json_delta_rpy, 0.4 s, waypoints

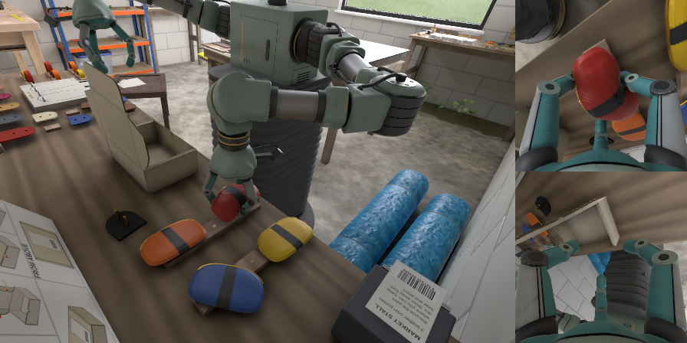R 524 -108 1031, 1 37 -93, -80 -55 -23, 73, tips 0 -44 147, 39 22 147, -39 23 147. L 477 325 830, 0 0 -100, 0 100 0, 45, tips 0 36 146, 24 -14 145, -23 -14 145. Base. Camera 768 664 1242, -59 -55 -59, -71 70 6

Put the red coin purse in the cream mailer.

{"right": {"position": {"x": -0.1, "y": 0.2, "z": 0.1}, "rotation": {"roll": 0.1, "pitch": 0.0, "yaw": 0.0}, "thumb": {"thumb_x": 0.0, "thumb_y": -0.2, "thumb_z": -0.6}, "index": {"index_x": -0.2, "index_y": 0.4, "index_z": -0.3}, "middle": {"middle_x": 0.0, "middle_y": -0.1, "middle_z": 0.6}}, "left": {"position": {"x": 0.3, "y": -0.1, "z": 59.1}, "rotation": {"roll": 0.0, "pitch": 0.1, "yaw": -10.5}, "grip": 0.23, "thumb": {"thumb_x": 0.0, "thumb_y": -6.3, "thumb_z": -0.8}, "index": {"index_x": -5.2, "index_y": 3.5, "index_z": -0.8}, "middle": {"middle_x": 5.0, "middle_y": 3.1, "middle_z": -0.7}}, "base": {"forward": 0.2, "left": 0.1, "turn_left": 0.0}}
